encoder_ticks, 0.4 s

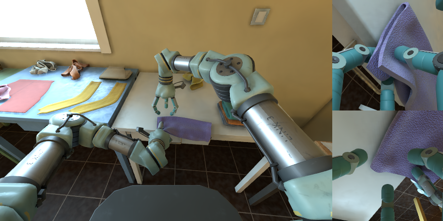R joints 103 -5 -123 44 -82 97 16, 606 3 868, -9 1 -100, -99 10 9, 55, tips 0 -36 146, 31 18 147, -31 18 146. L joints 75 19 -108 124 48 -119 -34, 523 20 804, 86 -9 -50, 50 -5 86, 16, tips 0 18 144, 13 -8 142, -13 -8 142. Torso joints 261. Base. Head 0 41. Camera 111 1 1304, 75 0 -66, 0 -100 0
3217,1994,653,2545,1114,3151,2235,55,0,-36,146,31,18,147,-31,18,146,2900,2259,825,3455,2593,689,1663,16,0,18,144,13,-8,142,-13,-8,142,261,0,0,2048,2047,2517

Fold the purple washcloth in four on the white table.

3218,1994,653,2545,1114,3151,2235,55,0,-36,146,31,18,147,-31,18,146,2906,2259,834,3462,2609,680,1662,0,0,13,143,8,-5,142,-9,-5,142,261,0,0,2048,2047,2518
